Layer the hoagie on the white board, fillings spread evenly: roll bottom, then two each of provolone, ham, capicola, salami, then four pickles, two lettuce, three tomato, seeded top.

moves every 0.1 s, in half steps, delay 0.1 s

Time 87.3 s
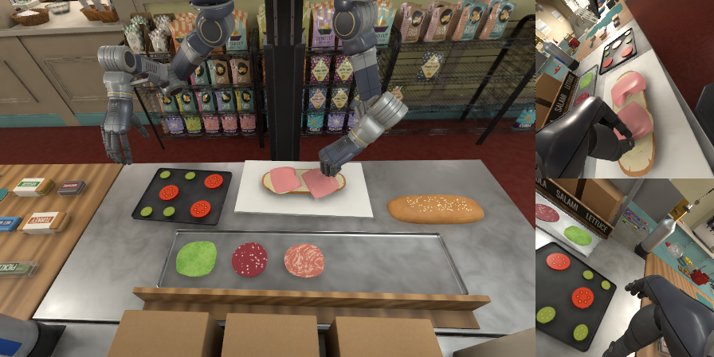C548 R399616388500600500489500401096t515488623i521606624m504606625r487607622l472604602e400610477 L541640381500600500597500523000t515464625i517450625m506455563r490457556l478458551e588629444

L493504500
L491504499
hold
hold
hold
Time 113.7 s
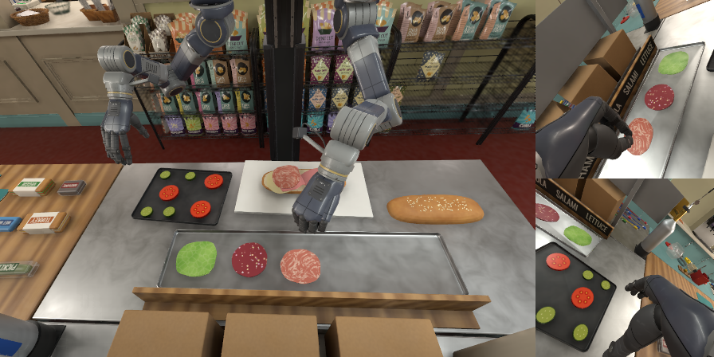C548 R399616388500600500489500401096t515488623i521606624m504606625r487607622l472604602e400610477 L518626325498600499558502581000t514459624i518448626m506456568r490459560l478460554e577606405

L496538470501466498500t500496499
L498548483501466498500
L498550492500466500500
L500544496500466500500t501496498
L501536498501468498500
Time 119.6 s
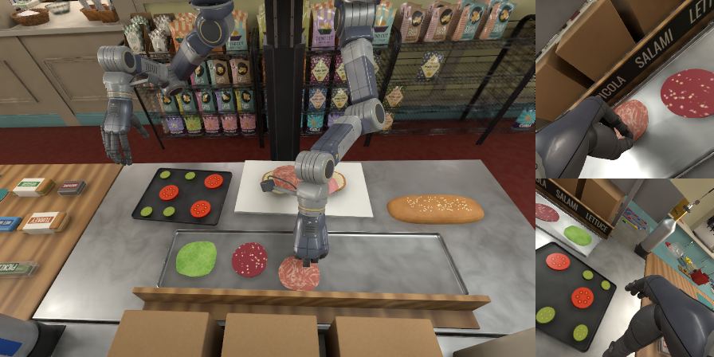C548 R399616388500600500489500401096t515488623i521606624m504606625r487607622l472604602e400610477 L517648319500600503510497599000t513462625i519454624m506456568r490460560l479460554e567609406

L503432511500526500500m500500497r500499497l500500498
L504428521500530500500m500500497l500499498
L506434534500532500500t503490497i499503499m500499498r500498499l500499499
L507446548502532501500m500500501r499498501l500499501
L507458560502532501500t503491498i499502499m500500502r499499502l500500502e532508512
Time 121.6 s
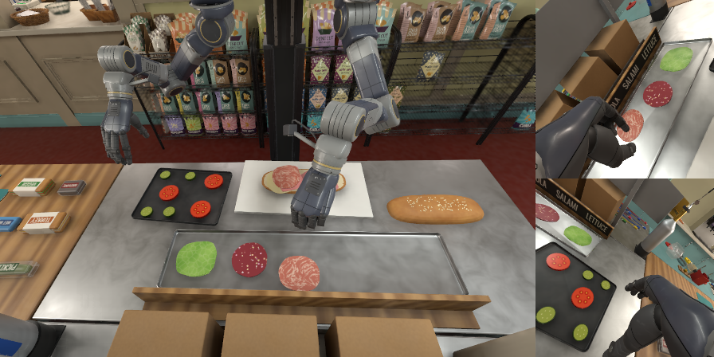C548 R399616388500600500489500401096t515488623i521606624m504606625r487607622l472604602e400610477 L518625329501600502551497586015t515475625i516433626m506456574r490460566l479461559e576606406

L497514429497490501500l500500501
L498542443497490501500
L499560465497488501500
L502560485497488501500
L502548497497490501500
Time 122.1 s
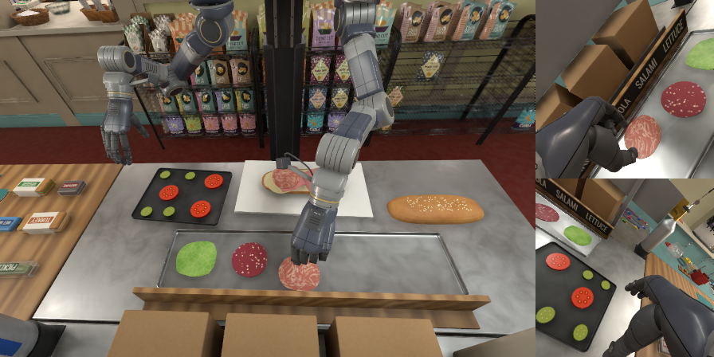C548 R399616388500600500489500401096t515488623i521606624m504606625r487607622l472604602e400610477 L517635314501600502541498591022t515479624i515428625m506456574r490460566l478461560e569601401

L502534501497492501500
L502520501497494501500
L502508501499496502500
L501502503
hold
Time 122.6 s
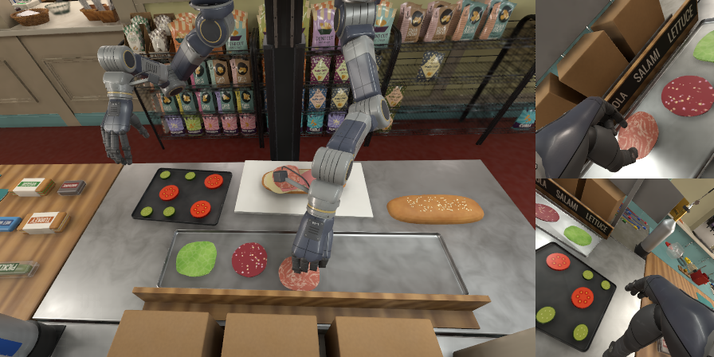C548 R399616388500600500489500401096t515488623i521606624m504606625r487607622l472604602e400610477 L517642314500600500536500593022t515479624i515428625m506456574r490460566l478461560e568604403

hold
L501508503
L501518503
L502528504
L503532502e501502503
L502528501
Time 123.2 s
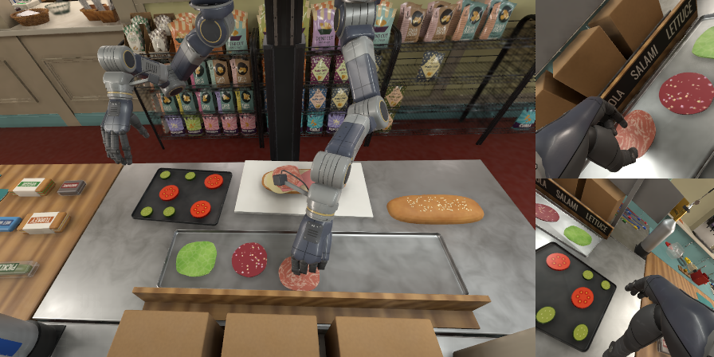C548 R399616388500600500489500401096t515488623i521606624m504606625r487607622l472604602e400610477 L517646314500600501536500593022t515479624i515428625m506456574r490460566l478461560e568606404

L502522501
L501516503501500498500
L502510504
L502510504
L502510504500500500500t501499500
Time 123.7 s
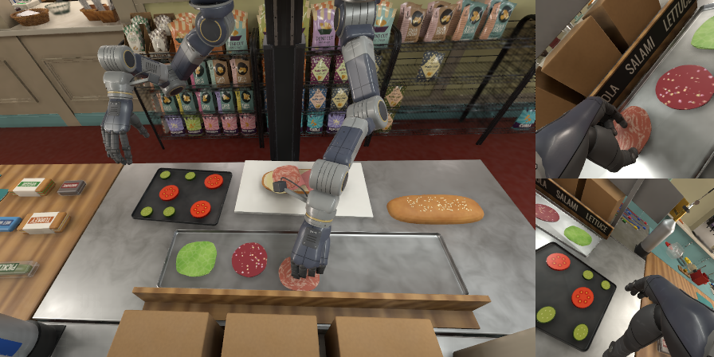C548 R399616388500600500489500401096t515488623i521606624m504606625r487607622l472604602e400610477 L517650314500600500536500593022t514479624i515428625m506456574r490460566l478461560e567606404

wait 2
Lt501495500i500503500
Li500504500
Lt501494500
Lt501494500i500505500
Lt501494500i500505500
Lt500499500i500506500
Li501507500
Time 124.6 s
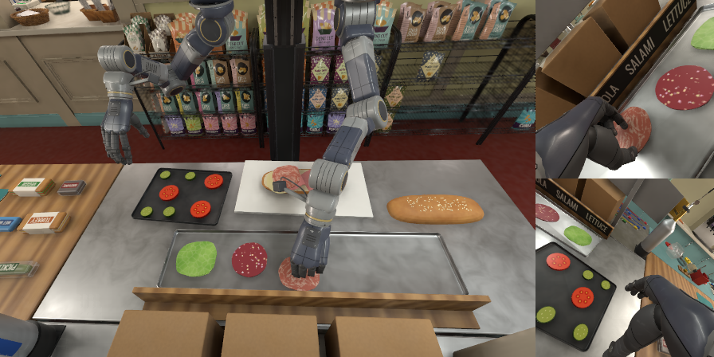C548 R399616388500600500489500401096t515488623i521606624m504606625r487607622l472604602e400610477 L516650314500600500536500593018t514477625i515431626m507456574r490460566l478461560e567606404

Lt501499499i501507499
Li501508499
Lt501494499
Lt501487498i501512497m500500498r500500498l501500498
Lt502482496i503517494m500500497r500500497
Lt502483495i503517494m500500497l501500497
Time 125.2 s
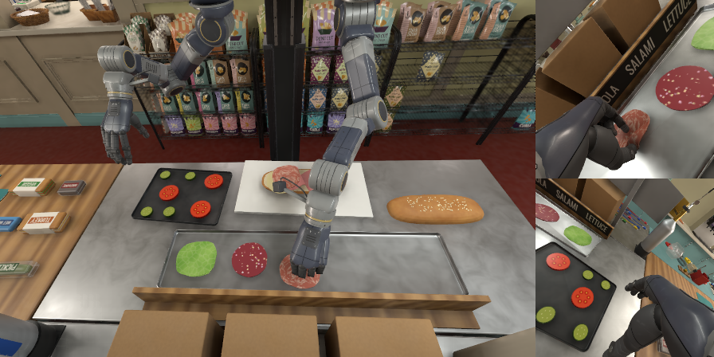C548 R399616388500600500489500401096t515488623i521606624m504606625r487607622l472604602e400610477 L516651313500600499536500593008t515472624i516441625m507456573r490460565l479461559e567606404

L505504503m500500497r500500497
L503494502t501491498i501506498m500500497r500500497l500500498
L503478502m500500497r500500497l500500498
L502460501500502500500t501491498i501508498m500500497r500500497l500500498
L501442505500514500500t501490497i501509497m500500497r500500497l501499498
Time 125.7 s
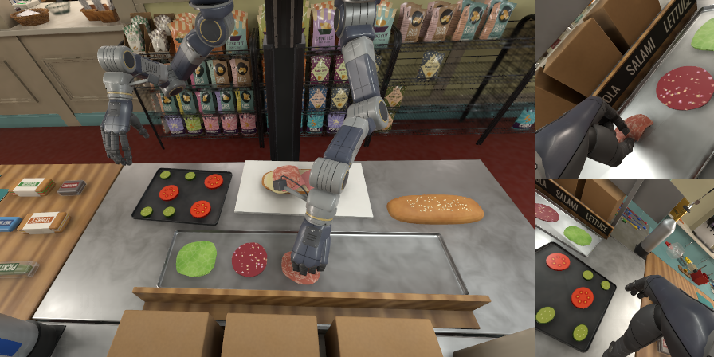C548 R399616388500600500489500401096t515488623i521606624m504606625r487607622l472604602e400610477 L517648314501600500536499593000t515463622i517447623m507456568r490460561l479460555e568606404

L503430511500526500500i501510497m500500497l500499498
L504430521500532500500t502489497i502510496m500500497r500499498l500499498
L506436534500532500500t502488497i502511496r500499498l500500498
L506446550500532500500m500499498l500499498
L507456560502532501500t501487496i502512495r499499499
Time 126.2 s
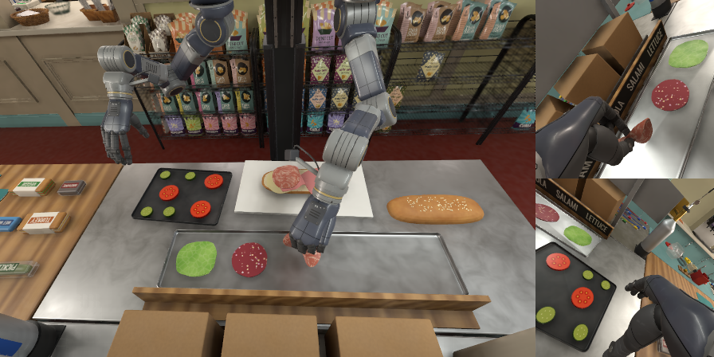C548 R399616388500600500489500401096t515488623i521606624m504606625r487607622l472604602e400610477 L517631319501600500558500581000t515464623i517448624m507456564r490459557l479459552e572603402

L507470564502532501500e530510513
L506482557502530501500i502513495r500499499
L505494535502518501500r500498499
L502498513
Lt501486495
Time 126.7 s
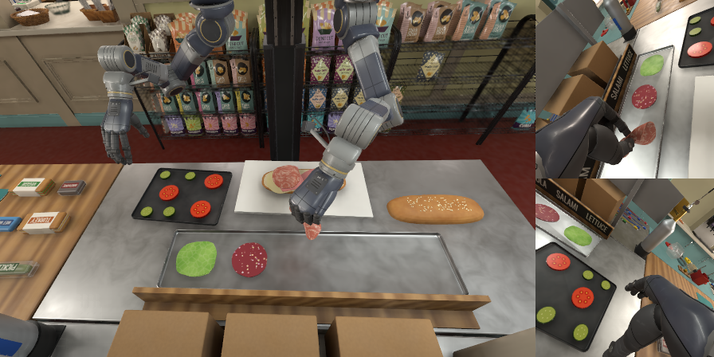C548 R399616388500600500489500401096t515488623i521606624m504606625r487607622l472604602e400610477 L518625332501600500575500566000t515464623i517449624m507455563r490458556l478458551e578606406

hold
L501498503500500500500
hold
L502500504i502512495
L503500523500506500500t501489496i502510496
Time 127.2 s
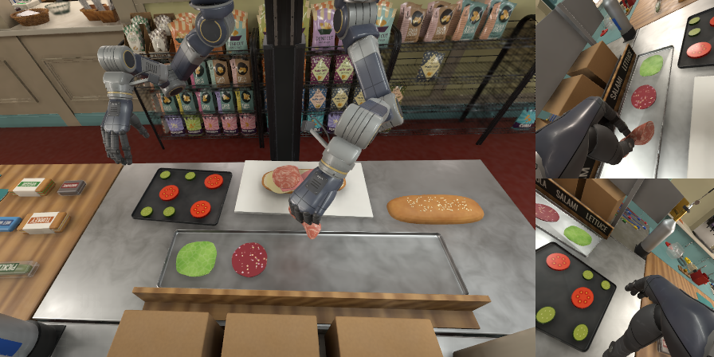C548 R399616388500600500489500401096t515488623i521606624m504606625r487607622l472604602e400610477 L518625332501600500575499566000t515464623i517449624m507455563r490457556l478458551e578606406

L504498546500512500500t501490497i501509497
L503498566500518500500t501491497i501508497
L502498577500522500500t501491498i501507498
L498500584502524501500t501491498
L497502589502526501500t501492498
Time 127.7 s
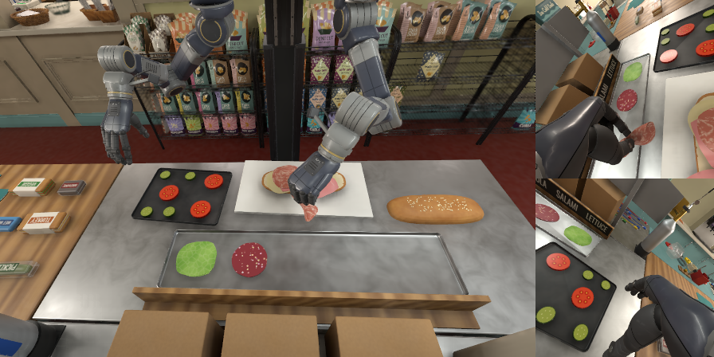C548 R399616388500600500489500401096t515488623i521606624m504606625r487607622l472604602e400610477 L518625350500600500586500552000t515464624i517448625m507455563r490457556l478458551e582613413

L501502591500526500500t501491497e516528537
L504504590500526500500e516526537
L510506579502524501500t501491498
L516510569503524499500
L521512551503522499500
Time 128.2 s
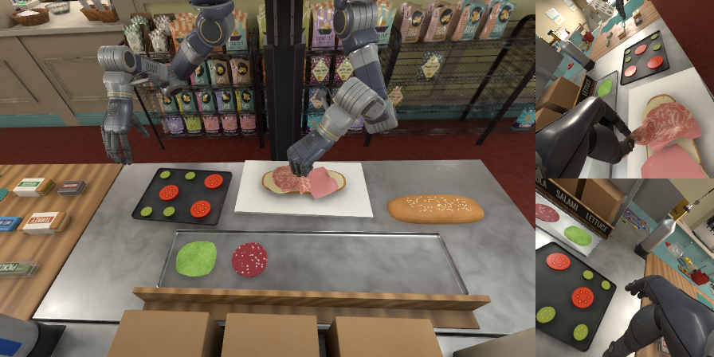C548 R399616388500600500489500401096t515488623i521606624m504606625r487607622l472604602e400610477 L519626370500600500595500533000t515464624i517448625m507455563r490457556l478458551e585619422

L526512536502516501500
L534516522500510500500
L542520515
L544520512
L542518511
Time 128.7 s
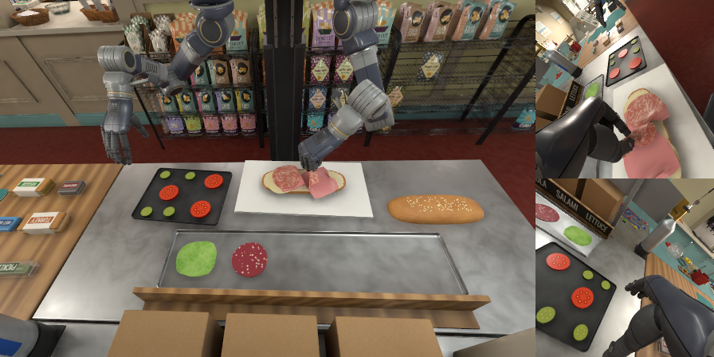C548 R399616388500600500489500401096t515488623i521606624m504606625r487607622l472604602e400610477 L529632378500600500598500522000t515464624i517448625m507455563r490457556l478458551e587625433

L541518510
L536520509
L532522509
L528520507
L522516506
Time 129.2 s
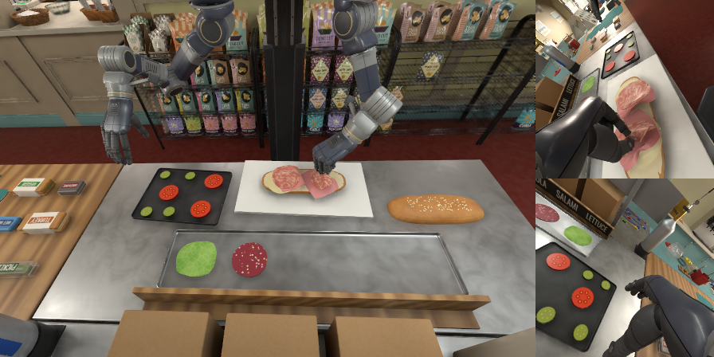C548 R399616388500600500489500401096t515488623i521606624m504606625r487607622l472604602e400610477 L537637380500600500598500522000t515464624i517448625m507455563r490457556l478458551e587628440

L518512506
L507510504
L497508501
L491508499
L491508499
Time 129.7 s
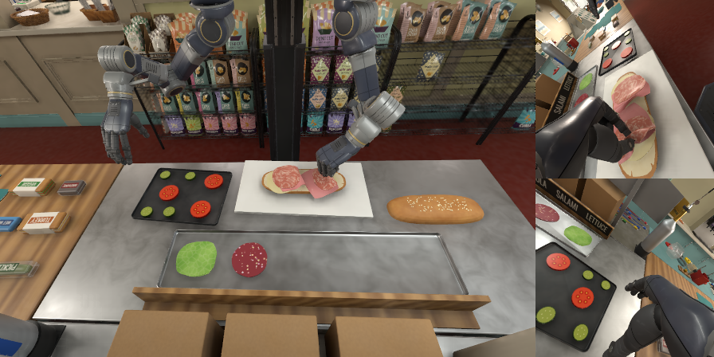C548 R399616388500600500489500401096t515488623i521606624m504606625r487607622l472604602e400610477 L539640380500600500598500522000t515464624i517448625m507455563r490457556l478458551e586629443

hold
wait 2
L503500502
L506500501t501494498i501505498m500500501r500500501l500500501
L508500502t500502499i499495500m500502504r500503503l501502503
L510498503t500510500i499485500m500503507r500503506l501503505
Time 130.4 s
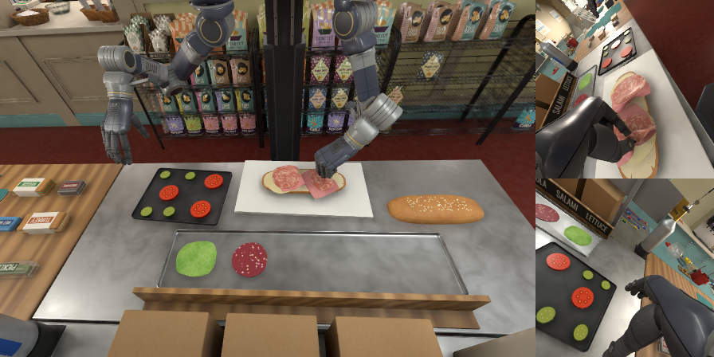C548 R399616388500600500489500401096t515488623i521606624m504606625r487607622l472604602e400610477 L539641380500600500598500522000t515464624i517447625m507455563r490457556l478458552e586630444

L510498503t500512500i498484500m500501506r500501505l500501504
L507500504i499487500m500500504r500500504l500501503
L507500504m500500502r500500502
L507496504i500499500m499500502r500500502l500500502
L505484503m499500502r500500502l501500502
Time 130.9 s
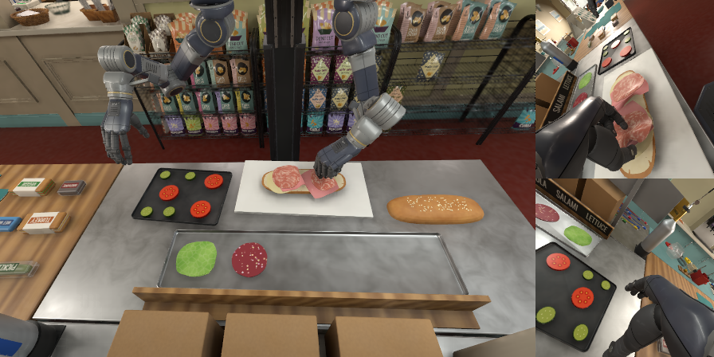C548 R399616388500600500489500401096t515488623i521606624m504606625r487607622l472604602e400610477 L541641381500600500598500522017t515476624i515430625m507457571r490460563l478461557e586630444

L503472502m500500502r500500502
L502454501r500500502l501500502e521480471
L502442501m500499502l500500501
L502460501
hold
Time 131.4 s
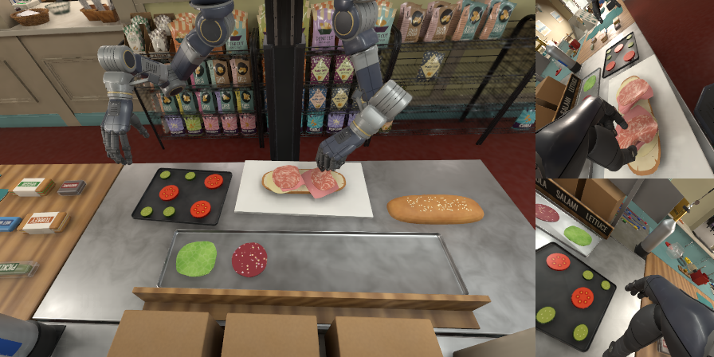C548 R399616388500600500489500401096t515488623i521606624m504606625r487607622l472604602e400610477 L541632381500600500598500522017t515476624i515431625m507457573r490460566l479461559e590626439

hold
L501500503
hold
Ri499500500m500493500r500499500
Ri497500500m500467494r500480501l501492504
Ri495500500m501444473r501448487l503463506
Ri495500500m502449457r502437457l507439486
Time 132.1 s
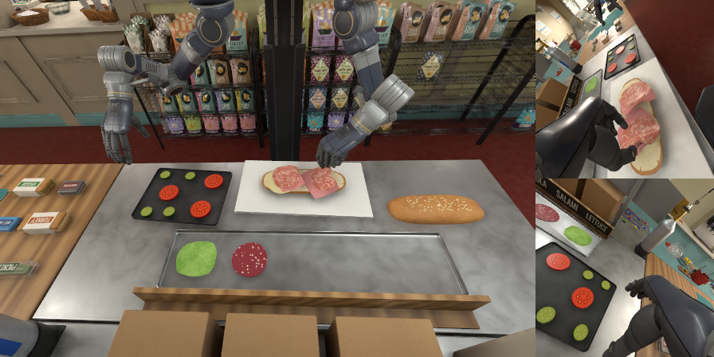C548 R399616388500600500489500401096t515488623i520606624m504595625r487602622l472603603e400610477 L541630381500600500598500522018t515476624i515431625m506457574r490460566l479461560e590626438

Rm501472460r502458447l506446460
Rr502486460l505473455
Rm501497492r501499487l501496473
Rm501499495r500500498l500500491
Rr500500498
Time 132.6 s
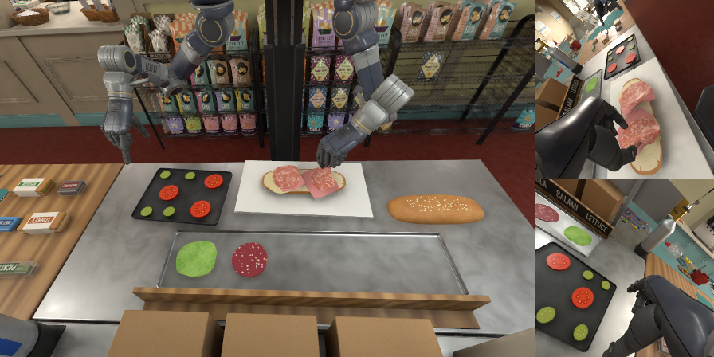C548 R399616388500600500489500401072t515488623i515605624m506543578r490540569l479539564e400610477 L541630381500600500598500522018t515476624i515431625m506457574r490460566l479461560e590626438

R506500497t500505502i500490502r500500496l500500496 L502492501500496500500
R521502487500498500500r500500497 L503476502500488500500
R538502474t500504501i500491501 L512460503500478500500
R554504462500496500500t500506500i500495500 L527450502500470500500
R566506453i500496500 L543452502500466500500e533484498
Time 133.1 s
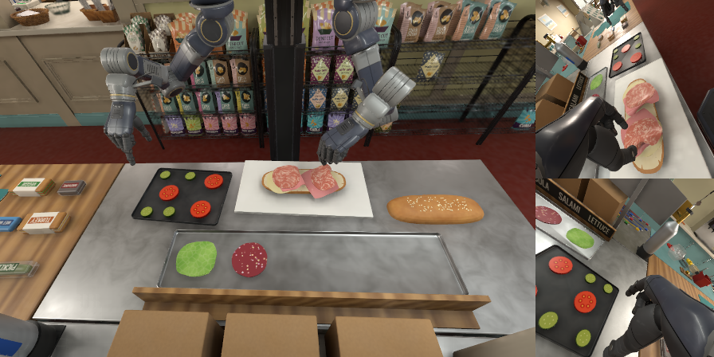C548 R404617384500600500490500401061t515493624i515595626m507543575r490540566l479539559e400610472 L543624381500600500594500534017t515476624i515431625m506457574r490460566l479461560e592624436

R576508445499496502500t500505500i500495500 L558462503499464502500e552478514
R581508440499494502500t500505500i500495500 L569476505500464500500e548484528
R582508441t500506500i500496500 L574488504500464500500e529494533
R580510442500496500500t500505500i500495500 L574494504500464500500e526496538
R578510441498496499500t500505500i500495500 L574498504500464500500e524498542
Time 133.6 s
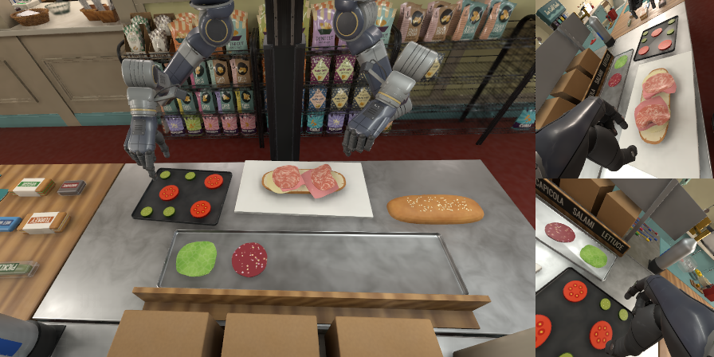C548 R425620368500600500494500400049t515502624i515588625m507543575r490540566l479539559e399608453 L560616381500600500577500564017t515476624i515431625m506457574r490460566l479461560e602621444

R581510440498496499500t500505500i500495500 L574498504500464500500e514502536
R582510441500496500500t500505500i500495500 L572500503500464500500e504506530
R581508440500496500500t500505500i500495500 L572500503500464500500e501504526
R578508441497494501500t500505500i500495500 L574500504500464500500
R580510442t500504500i500495500 L574500504501466498500
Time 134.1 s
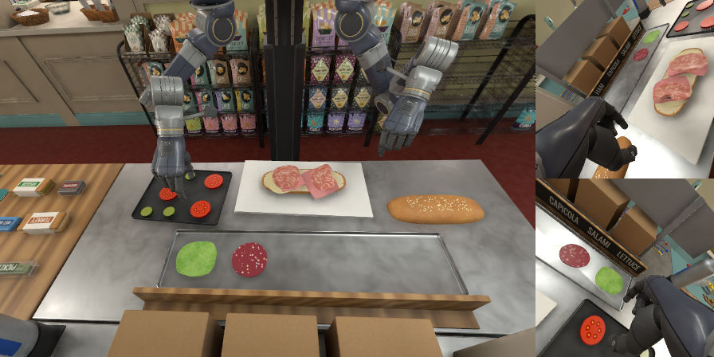C548 R445622353500600501498501400039t515508624i515580625m507543575r490540566l479539559e404605436 L578616381499600500554500584017t515476624i515431625m506457574r490460566l479461560e604622452

R580510442498496499500t500504500i500495500e540480431 L574498504501464498500
R580510442500496500500t500504500i500495500e543476433 L574498504500464500500
R578508441498496499500t500504500i500495500e550478434 L572500503498464499500
R578512441498496499500t500504500i500495500e556482440 L571500504498464499500
R576522445498496499500t500504500i500495500e559484446 L567498504500464500500
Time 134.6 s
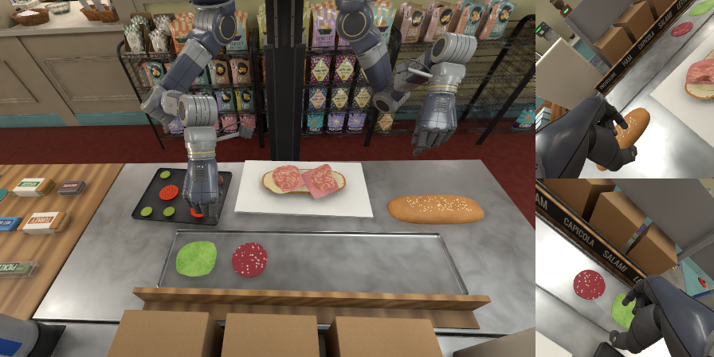C548 R469626334500600500502500400028t515515624i515572626m507543575r490540566l479539559e419598413 L601617382500600500519500598017t515476624i515431625m506457574r490460566l479461560e605623457

R567534451498496499500t500505500i500495500 L561498503501466498500
R550550462498496499500t500505500i500495500 L549498503501472498500
R530556476497496501500t500505500i500495500 L533498503500480500500
R513552489498496499500t500505500i500494500 L514498504
R504536498t499504500i500494500
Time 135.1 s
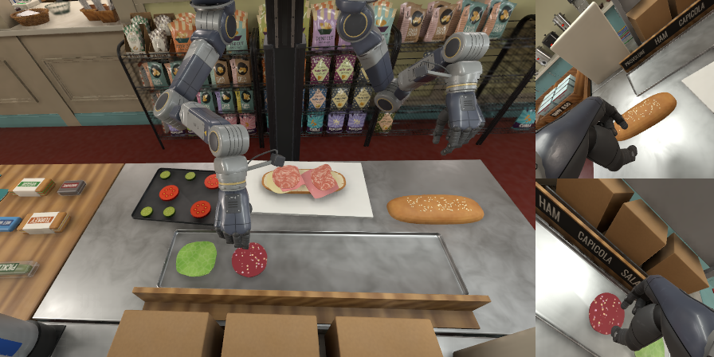C548 R484638323499600500506500400017t515522624i515565626m507543575r490540566l479539559e430599407 L614617382499600500493500600017t515476624i515431625m506457574r490460566l479461560e606622458

R499518502500498500500t499505500i500494500
Rt500505500i501494500 L497498501
Rt500505500
Rt500505500
Rt500505500
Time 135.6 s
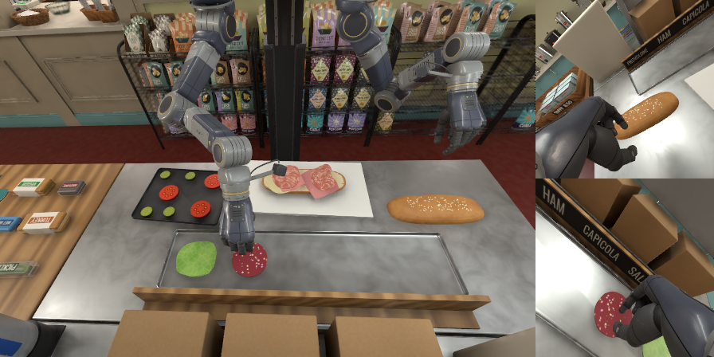C548 R485642323500600500508500400007t515528624i516557626m507543575r490540566l479539559e430600408 L614617382499600500494500600017t515476624i515431625m506457574r490460566l479461560e606622458

R496498502t500505500
Rt500505500 L496496502
R496498502t500505500 L495496501
R497498501t500504499i500496499m500500499 L496498502
Rt500502500i499500500
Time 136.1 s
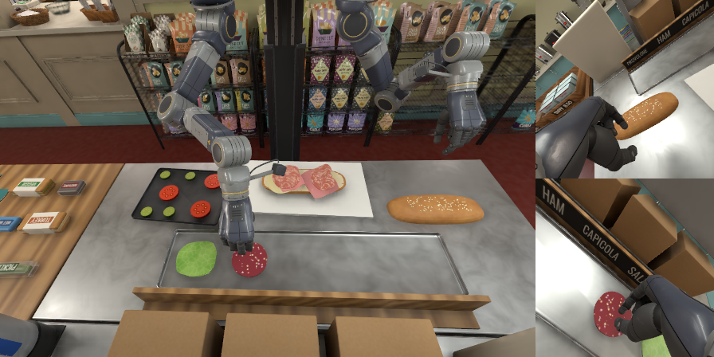C548 R484641323500600500508500400000t515536624i516556626m507543575r490540566l479539559e430600408 L614616382499600500494500600017t515476624i515431625m506457574r490460566l479461560e606622458

Rt500501500i500501500
Rt499494500
Rt498484500i500501500m500500501
Rt498481501
Rt498479500
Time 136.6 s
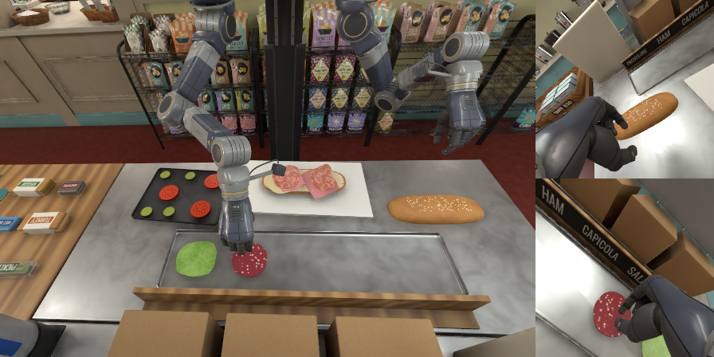C548 R484641323500600500508500400003t514532624i516556626m507543574r490540566l479539559e430600408 L614616382499600500494500600017t515476624i515431625m506457574r490460566l479461560e606622458

Rt498485500
hold
hold
hold
hold
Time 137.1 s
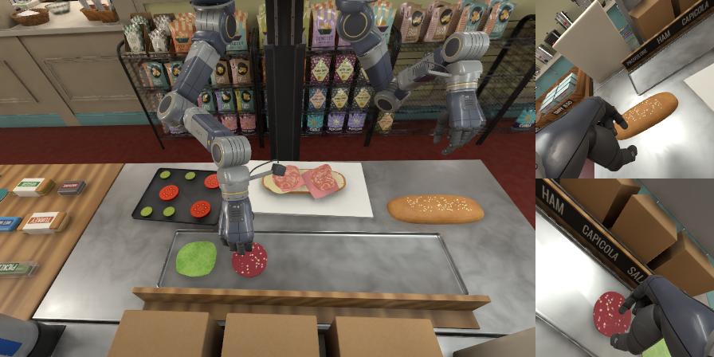C548 R484641323500600500508500400025t512510625i516556626m507543575r490540566l479539559e430600408 L614616382499600500494500600017t515476624i515431625m506457574r490460566l479461560e606622458

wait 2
R497512505496500500500
R494528506494500499500
R495534504492500498500
R498534503492500498500e495516516
R498526503494500499500
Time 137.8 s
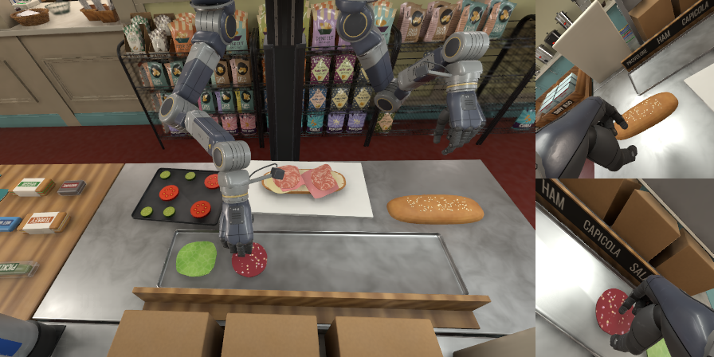C548 R483646323500600496508496400025t512510625i516556626m507543575r490540566l479539559e430604411 L614616382499600500494500600017t515476624i515431625m506457574r490460566l479461560e606622458

R496514502
R499506502
Rt500501499
Rt501501499
Rt501500499
Rt501500500
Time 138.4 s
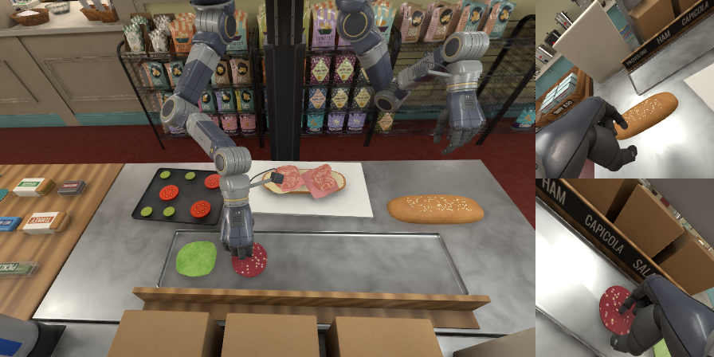C548 R483650323501600494508494400024t512510624i516555625m507543575r490540566l479539559e429605412 L614616382499600500494500600017t515476624i515431625m506457574r490460566l479461560e605622458

R500504504
Rt500500501
hold
R499506502
R499506502t500498500
Rt500497500
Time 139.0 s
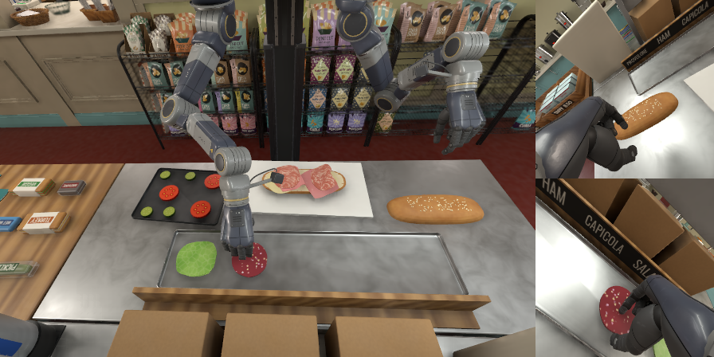C548 R483650323501600494508494400024t512510624i516556625m507543575r490540566l479539559e429605412 L614616382499600500494500600017t515476624i515431625m506457574r490460566l479461560e605622458

hold
R499504502504500500500t501497500
R499502502509500501500
Rt501499500
R500502504503500502500t499502500
R500502504502500501500
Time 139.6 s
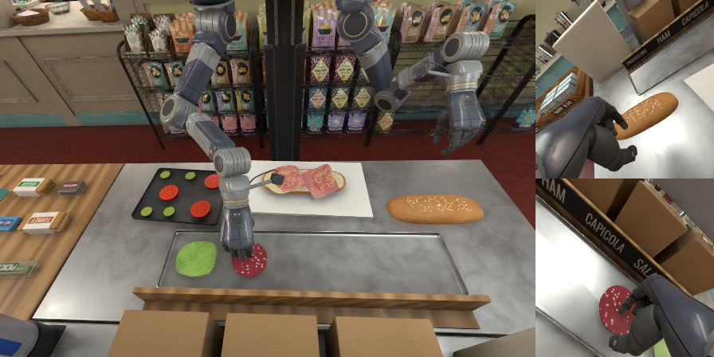C548 R483650323500600498508498400027t513508624i516556625m507543575r490540566l479539559e430604411 L614616382499600500494500600017t515476624i515431625m506457574r490460566l479461560e605622458

hold
Rt501511500
Rt502518500
hold
hold
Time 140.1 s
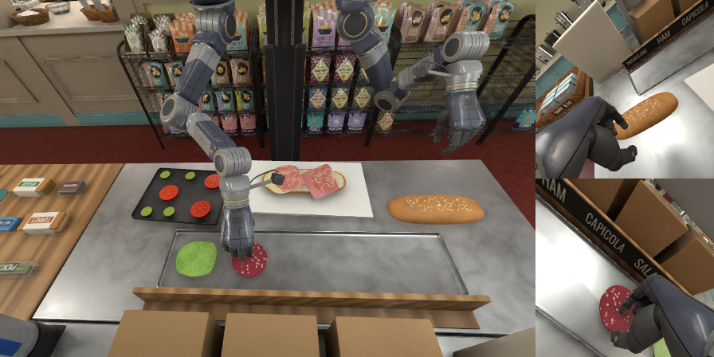C548 R483650323500600498508498400014t513521625i516556626m507543575r490540566l479539559e430604411 L614616382499600500494500600017t515476624i515431625m506457574r490460566l479461560e605622458

hold
hold
hold
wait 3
R499502502504500500500t501505500i500495500
R500502500509500501500
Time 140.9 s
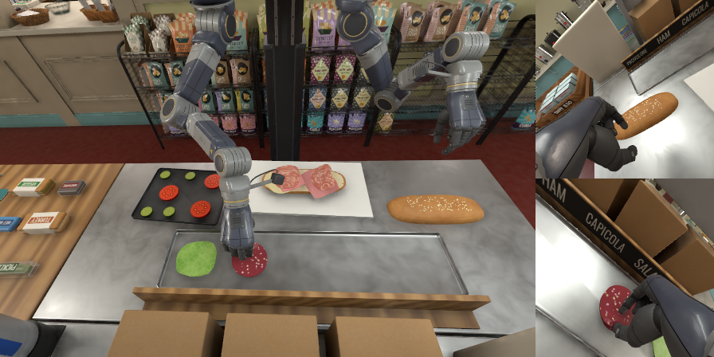C548 R483650323500600499508499400008t514527625i516556626m507543575r490540566l479539559e430604410 L614616382499600500494500600017t515476624i515431625m506457574r490460566l479461560e605622458

Rt501505500i501494499
R498504503t501506500i501493498
Rt501506500
Rt501506500
Rt500507500
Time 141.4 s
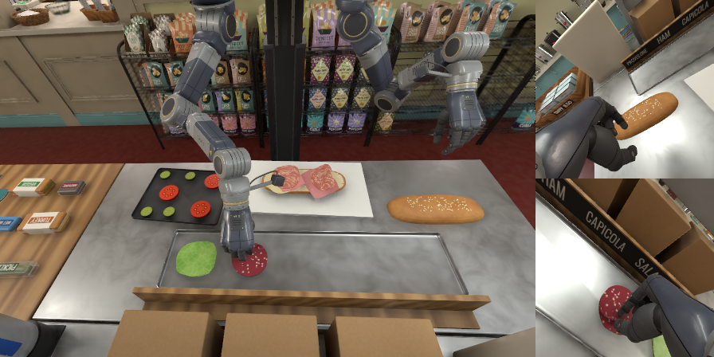C548 R483650323500600502507502400000t515533625i517549625m507543575r490540566l479539559e431603409 L614616382499600500494500600017t515476624i515431625m506457574r490460566l479461560e605622458

R499502502t500507499
Rt500505499i500501500
Rt501509497i501495498m500500499r500500499
R499498502t501513496i501491496m500500497r500500497l500501498
R499490502t502514496i502489496l501500497
